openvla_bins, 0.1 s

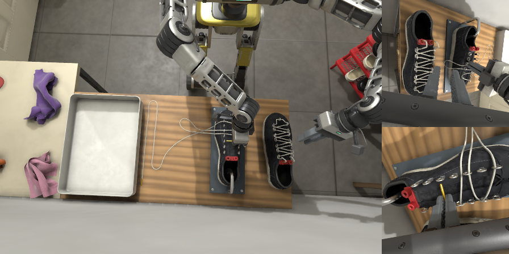R 164 50 903, 0 47 88, 4 -88 47, 3. L 365 39 782, -51 41 76, -86 -29 -42, 20. Base. Camera 1866, -1 -18 -98

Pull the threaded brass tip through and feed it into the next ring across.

125 128 128 128 128 128 0 128 128 128 128 128 128 47 128 128 128
